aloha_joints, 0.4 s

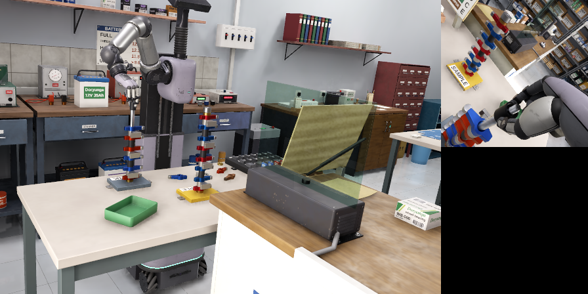R joints 151 25 -41 81 50 -55 -85, 486 -442 322, 3 12 -99, 98 21 5, 9, tips 13 24 105, 13 56 105, 5 37 56, -8 35 49. Torso joints 809. Base. Camera 1870 -1060 586, -77 58 -26, 58 81 10
[2.637, 0.433, -0.722, 1.419, 0.879, -0.964, -1.478, 0.11, 0.013, 0.024, 0.105, 0.013, 0.056, 0.105, 0.005, 0.037, 0.056, -0.008, 0.035, 0.049, 0.809, 0.000, 0.000, 0.000]

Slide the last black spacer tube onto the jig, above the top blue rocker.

[2.478, 0.562, -0.689, 1.195, 0.893, -1.215, -1.323, 0.00, 0.014, 0.032, 0.103, 0.014, 0.049, 0.103, 0.005, 0.037, 0.057, -0.008, 0.035, 0.049, 0.809, 0.000, 0.000, 0.000]
